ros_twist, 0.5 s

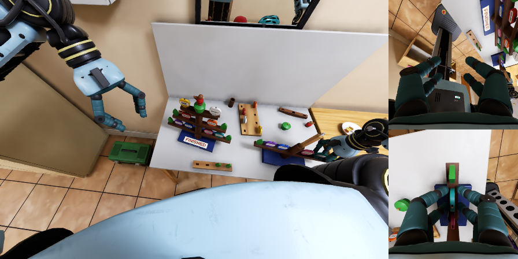R 162 -606 111, 1 0 -100, -88 48 -1, 13, tips 19 -15 131, 19 14 131, -19 14 131, -19 -15 131. L 343 96 390, -37 -20 -91, 48 -88 0, 43, tips 19 29 131, 19 -30 131, -19 -30 131, -19 29 131. Base. Head -14 60. Camera 117 -18 662, 48 -12 -87, -24 -97 0

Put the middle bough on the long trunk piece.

right_twist: {linear: {x: 0.000, y: 0.001, z: 0.018}, angular: {x: 0.00, y: 0.00, z: 0.00}}
right_gripper: {position: 0.019}
right_thumb: {thumb_x: 0.000, thumb_y: 0.003, thumb_z: 0.000}
right_index: {index_x: 0.000, index_y: -0.002, index_z: 0.000}
right_middle: {middle_x: 0.000, middle_y: 0.000, middle_z: 0.000}
right_ring: {ring_x: 0.000, ring_y: 0.000, ring_z: 0.000}
left_twist: {linear: {x: 0.000, y: 0.000, z: 0.000}, angular: {x: 0.00, y: 0.00, z: 0.00}}
left_gripper: {position: 0.043}
left_thumb: {thumb_x: 0.000, thumb_y: 0.000, thumb_z: 0.000}
left_index: {index_x: 0.000, index_y: 0.000, index_z: 0.000}
left_middle: {middle_x: 0.000, middle_y: 0.000, middle_z: 0.000}
left_ring: {ring_x: 0.000, ring_y: 0.000, ring_z: 0.000}
cmd_vel: {linear: {x: 0.000, y: 0.000}, angular: {z: 0.000}}
head: {pan: 0.00, tilt: 0.00}
